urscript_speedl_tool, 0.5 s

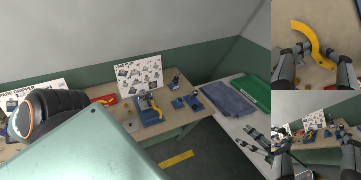R 515 554 179, -56 16 81, 81 33 50, 126, tips 0 -75 146, 12 74 147, -12 74 147. L -181 824 309, 5 100 -2, -94 5 33, 30, tips 0 24 145, 12 -23 146, -12 -23 147. Base. Head 46 51. Camera 1701, 0 77 63, 100 0 0

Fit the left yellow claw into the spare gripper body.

speedl(in_tool([0.000, 0.000, 0.000, 0.00, 0.00, 0.00]), a=5) # right
rq_move(0) # right
set_thumb([0.000, 0.000, 0.000]) # right
set_index([0.000, 0.000, 0.000]) # right
set_middle([0.000, 0.000, 0.000]) # right
speedl(in_tool([0.002, 0.000, 0.002, 0.00, 0.00, 0.00]), a=5) # left
rq_move(213) # left
set_thumb([0.000, -0.008, 0.000]) # left
set_index([0.000, 0.008, 0.000]) # left
set_middle([0.000, 0.009, 0.001]) # left
set_base([0.000, 0.000, 0.000])
set_head([0.00, 0.00])
